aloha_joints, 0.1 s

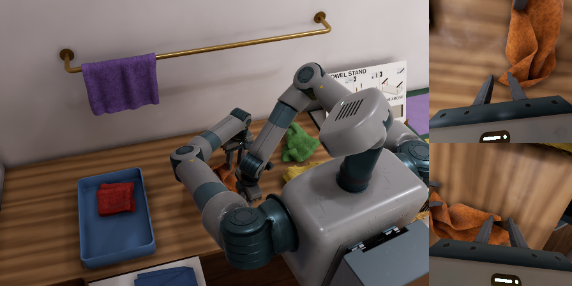R joints 89 2 -131 109 -115 54 -150, 454 16 817, 10 0 -99, -99 4 -10, 40. L joints 66 3 -88 64 67 -83 67, 643 -36 815, -1 6 -100, -8 100 6, 39. Torso joints 808. Base. Camera -296 489 2099, 62 -29 -73, -42 -91 0
[1.147, 0.049, -1.540, 1.111, 1.161, -1.446, 1.172, 0.31, 1.549, 0.043, -2.295, 1.911, -2.003, 0.951, -2.619, 0.31, 0.808, 0.000, 0.000, 0.000]

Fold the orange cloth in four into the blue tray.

[1.145, 0.051, -1.540, 1.113, 1.160, -1.446, 1.176, 0.31, 1.548, 0.043, -2.296, 1.906, -1.999, 0.947, -2.625, 0.31, 0.807, 0.000, 0.000, 0.000]
